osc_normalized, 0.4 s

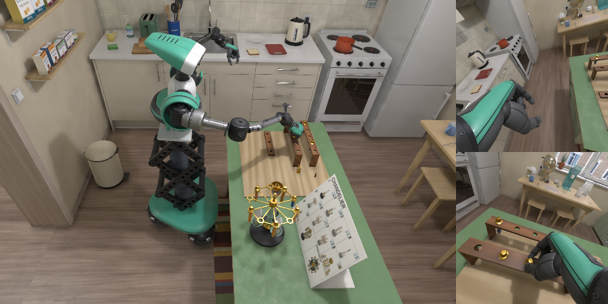R 690 -23 129, 3 34 -94, 99 -11 -1, 0, tips 15 36 124, 16 59 125, 6 44 71, -10 41 63, -21 40 57. L 327 405 380, 13 -23 -97, -87 -50 0, 16, tips 15 -25 124, 15 -69 126, 6 -43 74, -10 -40 66, -22 -39 59. Base. Camera 193 -1431 1278, 5 73 -68, 100 -3 4

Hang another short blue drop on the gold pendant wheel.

[0.001, 0.002, 0.132, 0.000, 0.000, 0.000, 1.00, 0.000, 0.000, 0.000, 0.000, 0.000, 0.000, 0.000, 0.001, -0.018, 0.000, 0.000, -0.018, -0.002, 0.000, -0.010, 0.000, 0.000, 0.000, 0.000, 0.000, 0.000, 0.66, 0.000, 0.000, 0.000, 0.000, 0.000, 0.000, 0.000, 0.000, 0.000, 0.000, 0.000, 0.000, 0.000, 0.000, 0.000, 0.000, 0.000, 0.000]
